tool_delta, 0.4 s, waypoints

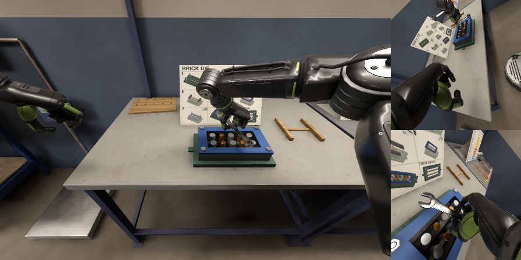R 144 328 419, 4 100 1, 96 -4 28, 5, tips 18 33 106, 19 60 108, 7 45 62, -10 43 56, -22 42 51. L -359 238 297, 0 100 0, -86 0 -51, 13, tips 17 -27 106, 18 -67 107, 7 -44 74, -10 -40 66, -21 -39 59. Base. Camera 438, 0 62 78, 100 0 0

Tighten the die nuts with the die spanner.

R498561499498500465495t500507497i501490494m500499501r500500500l500500500 L500500499500500500501t500500500m500500500r500500500l500500500 B500500500
